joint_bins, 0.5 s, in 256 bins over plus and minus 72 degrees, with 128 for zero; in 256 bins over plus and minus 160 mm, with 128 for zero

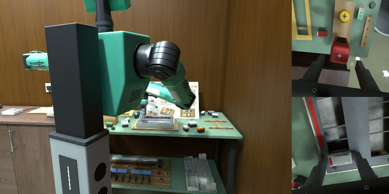R joints 57 0 -71 75 53 -97 138, 571 108 61, 0 0 -100, -94 -33 0, 56. L joints 91 82 -88 123 92 -93 -32, 440 413 257, 0 0 -100, -96 -27 0, 62. Torso joints 667. Base. Camera -608 -531 459, 87 46 -20, 46 -89 -2

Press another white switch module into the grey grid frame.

128 145 129 153 134 121 126 130 128 128 128 128 128 128 128 143 128 128 128 128
